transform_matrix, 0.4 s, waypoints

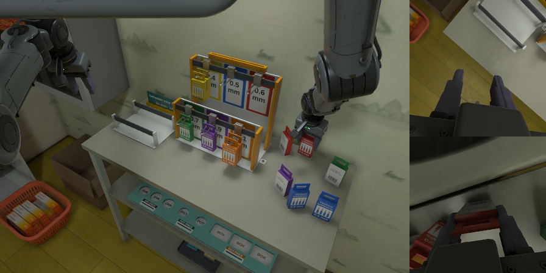R 420 -467 68, 22 -17 -96, -63 -78 0, 51. L 366 270 322, 34 0 -94, 0 -100 0, 40. Base. Camera -356 -109 753, 76 2 -65, 2 -100 -1
right matrix: 0.748 -0.628 0.217 0.420 -0.603 -0.778 -0.173 -0.467 0.277 -0.002 -0.961 0.068; gripper: 0.051
left matrix: 0.940 -0.001 0.342 0.366 0.000 -1.000 -0.002 0.270 0.342 0.002 -0.940 0.322; gripper: 0.040
base: 0.000 0.000 0.000

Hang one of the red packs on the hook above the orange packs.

right matrix: 0.749 -0.628 0.211 0.413 -0.600 -0.778 -0.184 -0.465 0.280 0.011 -0.960 0.101; gripper: 0.049
left matrix: 0.940 -0.001 0.342 0.366 0.000 -1.000 -0.002 0.271 0.342 0.002 -0.940 0.322
